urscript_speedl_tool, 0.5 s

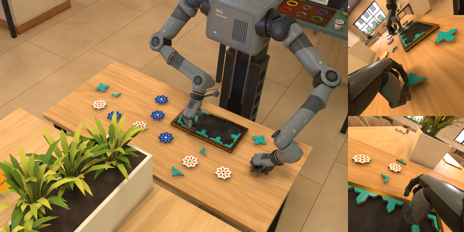R 138 1320 1371, 22 97 -14, -69 5 -72, 6, tips 17 30 108, 25 62 109, 6 43 70, -13 40 63. L 405 1348 1133, 0 100 -1, 88 0 -47, 0, tips 17 -35 107, 25 -55 109, 6 -44 72, -13 -41 64. Base. Camera 1364, 2 67 74, 100 -3 0

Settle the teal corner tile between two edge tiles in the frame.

speedl(in_tool([-0.113, 0.007, -0.036, -0.07, -0.33, -0.01]), a=5) # right
rq_move(239) # right
set_thumb([0.000, 0.000, 0.000]) # right
set_index([0.000, 0.000, 0.000]) # right
set_middle([0.000, 0.002, 0.005]) # right
set_ring([0.000, 0.001, 0.003]) # right
speedl(in_tool([0.103, -0.095, -0.074, 0.00, 0.00, -0.82]), a=5) # left
rq_move(254) # left
set_thumb([0.000, -0.002, 0.000]) # left
set_index([0.000, 0.005, -0.003]) # left
set_middle([0.000, 0.000, -0.009]) # left
set_ring([0.000, 0.000, -0.009]) # left
set_base([0.000, 0.000, 0.000])
